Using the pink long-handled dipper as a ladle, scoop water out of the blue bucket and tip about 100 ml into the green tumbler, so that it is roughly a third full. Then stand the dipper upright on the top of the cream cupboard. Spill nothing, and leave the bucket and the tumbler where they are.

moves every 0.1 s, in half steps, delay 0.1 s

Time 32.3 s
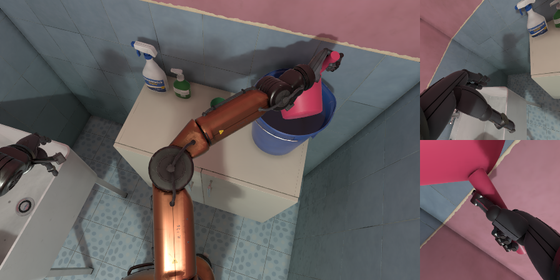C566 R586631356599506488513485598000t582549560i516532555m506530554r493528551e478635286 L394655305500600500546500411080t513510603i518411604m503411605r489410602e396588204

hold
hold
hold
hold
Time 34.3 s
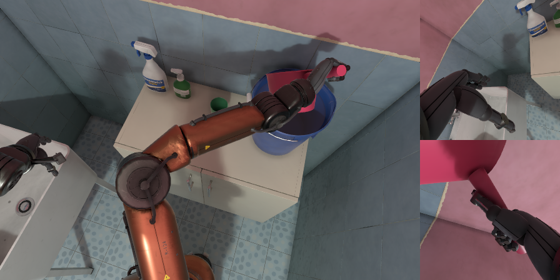C566 R578621339598517494514454588000t582549560i516532555m506530554r493528551e467617275 L394655305500600500546500411080t513510603i518411604m503411605r489410602e396589204

R422476476505498502500
R417486479
R413500480503500501500
R414514482501500502500
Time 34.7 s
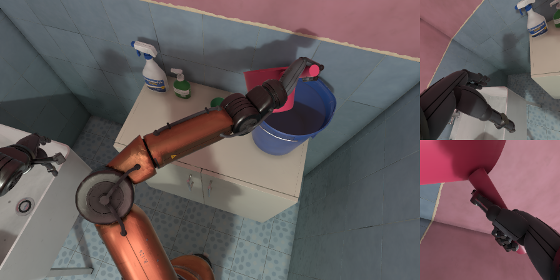C566 R560617336598518496513452587000t582549560i516532555m506530554r493528551e452618269 L394655305500600500546500411080t513510603i518411604m503411605r489410602e396589204

R416524481
R421534483
R426546486501502504500
R432556490
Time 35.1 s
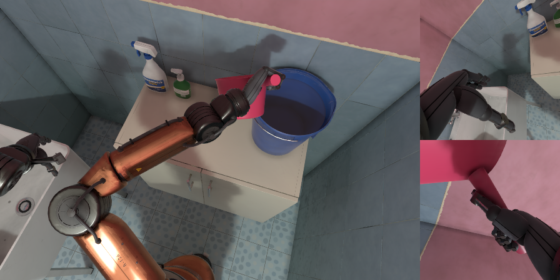C566 R543622335598519496513452587000t583549560i516532555m506530554r493528551e435631265 L394655305500600500546500411080t513510603i518411604m503411605r489410602e396589204

R436566490501502502500
R447572495501504502500
R454578498499504503500
R465584503499504503500e505628496
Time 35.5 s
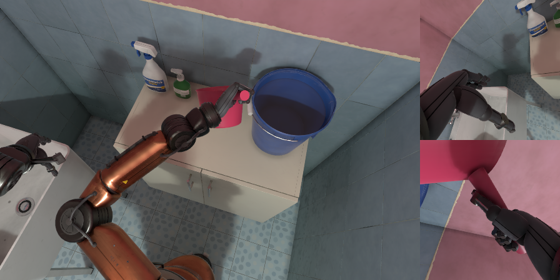C566 R527638334598520494515452586000t582549560i516532555m506530554r493528551e425657263 L394655305500600500546500411080t513510603i518411604m503411605r489410602e396589204

R474584504501506502500e510604494
R483582506501508502500e516586496
R494580511499506503500e522572502
R505574513499506503500e524556508
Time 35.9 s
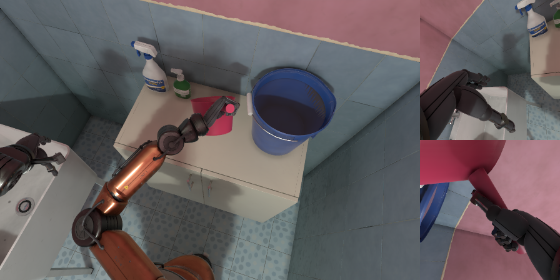C566 R521656336597520490519453586000t582549560i516532555m506530554r493528551e425677260 L394655305500600500546500411080t513510603i518411604m503411605r489410602e396588204

R512566515499506503500e527542513
R514556514501506502500e528532517
R517546511501504502500e526522518
R516532509501504502500e524516518
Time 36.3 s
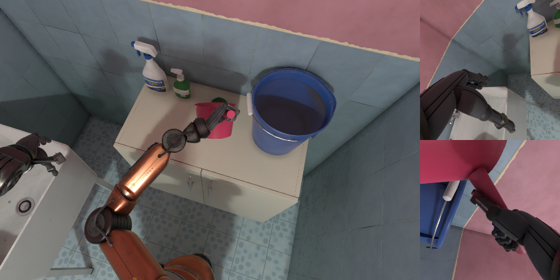C566 R523669340597520485523454586000t582549560i516532555m506530554r493528551e429685261 L394655305500600500546500411080t513510603i518411604m503411605r489410602e396588204

R516524507e522510519
R513516506e517504517
R510508503501500502500
hold
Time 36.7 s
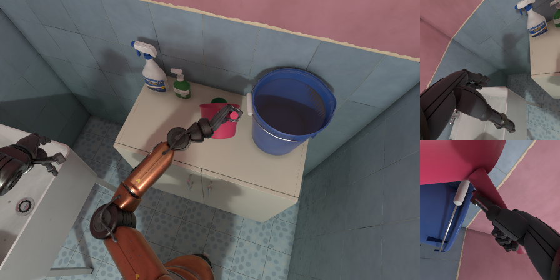C566 R526674342597520484524454586000t582549560i516532555m506530554r493528551e431687263 L394655305500600500546500411080t513510603i518411604m503411605r489410602e396588204

R503500497
R500500496501500502500
hold
hold
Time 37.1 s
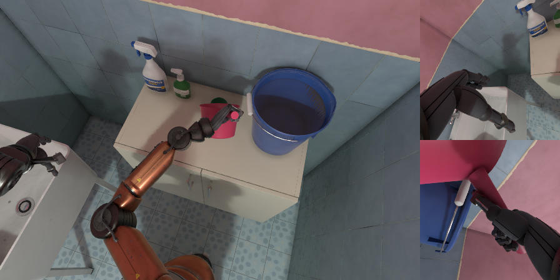C566 R526674342596521483525454586000t583549560i516532555m506530554r493528551e432686264 L394655305500600500546500411080t513510603i518411604m503411605r489410602e396589204

hold
R503500497
hold
hold
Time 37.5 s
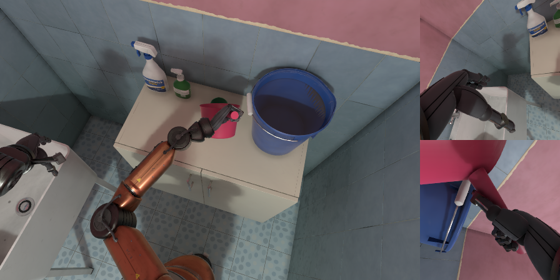C566 R526674342596521483525454586000t582549560i516532555m506530554r493528551e432686264 L394655305500600500546500411080t513510603i518411604m503411605r489410602e396589204

hold
hold
hold
hold
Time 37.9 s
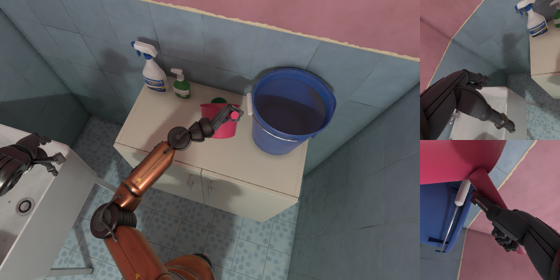C566 R526674342596521483525454586000t583549560i516532555m506530554r493528551e432686264 L394655305500600500546500411080t513510603i518411604m503411605r489410602e396589204

hold
hold
hold
hold
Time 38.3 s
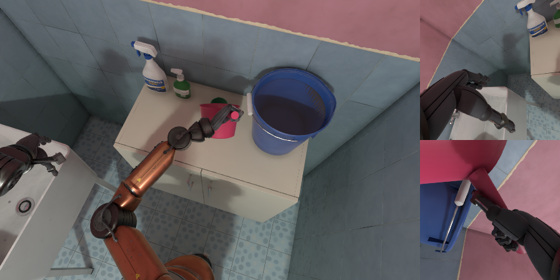C566 R527674342596521483525454586000t582549560i516532555m506530554r493528551e432686264 L394655305500600500546500411080t513510603i518411604m503411605r489410602e396589204

hold
hold
hold
hold
